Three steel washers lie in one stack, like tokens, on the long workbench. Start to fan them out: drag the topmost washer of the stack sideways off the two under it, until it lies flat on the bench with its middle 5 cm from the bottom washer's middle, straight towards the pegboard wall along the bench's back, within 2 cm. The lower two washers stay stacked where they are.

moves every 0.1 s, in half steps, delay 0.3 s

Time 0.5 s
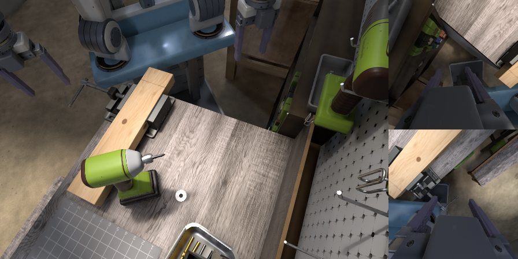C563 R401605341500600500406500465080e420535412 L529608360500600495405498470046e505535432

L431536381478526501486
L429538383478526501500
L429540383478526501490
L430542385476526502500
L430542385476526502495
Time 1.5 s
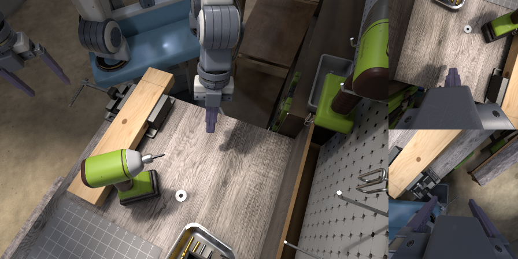C563 R401605341500600500406500465080e420535412 L501624313492594468401494508000e505540405

L424556398476526502500
L425556408478526501500
L433552421478524501500
L446542439480522501500
L461532455482520501500
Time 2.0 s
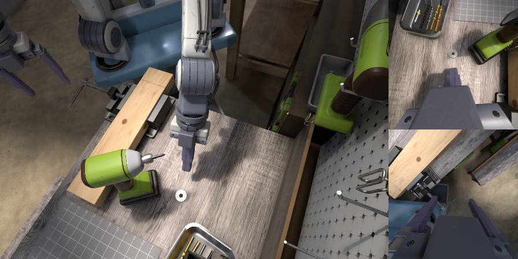C563 R401605341500600500406500465080e420535412 L485635292484588456404496527000e501548389

L476522473488514500500
L488510486
hold
hold
L500500500498500500500
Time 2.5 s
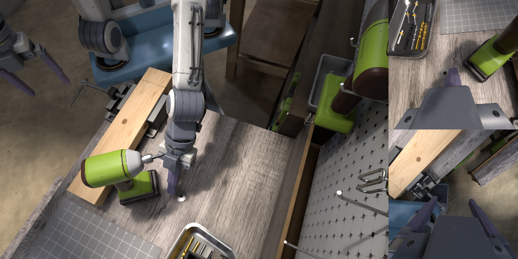C563 R401605341500600500406500465080e420535412 L476643281477583449409500541000e498556379

hold
hold
hold
hold
L498502500
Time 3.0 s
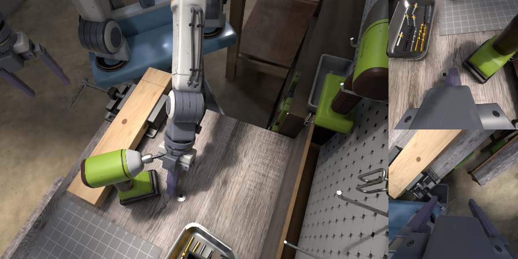C563 R401605341500600500406500465080e420535412 L475643281477582448409500541000e498556379

L496506503
L494510503
L494512503
L496512503
L496510501
L498510500
L498510500
